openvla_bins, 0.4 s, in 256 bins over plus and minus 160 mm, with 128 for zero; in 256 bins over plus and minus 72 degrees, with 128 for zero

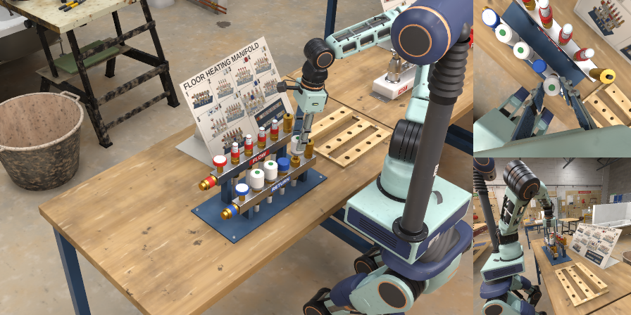R 182 -53 1790, -13 80 59, -24 -60 76, 39. Base. Camera 1253, 0 -78 -62

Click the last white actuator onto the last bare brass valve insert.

127 131 131 128 128 128 54 128 128 128
